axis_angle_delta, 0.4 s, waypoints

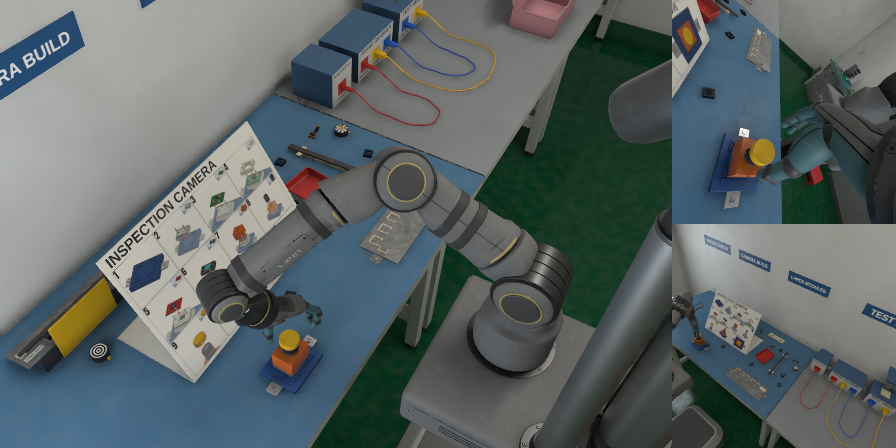R 400 172 127, 0 0 -100, -51 -86 0, 67, tips 13 0 105, 18 80 106, 3 79 106. Base. Camera 15 658 1092, 34 -57 -75, -86 -51 0

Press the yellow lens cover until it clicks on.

position: -2.7 0.0 6.0; rotation: -0.08 0.95 0.29 0.1; gripper: 7.0; thumb: 0.0 -0.2 0.0; index: 0.0 0.1 0.0; middle: 0.0 0.1 0.0
base: 0.0 0.0 0.0
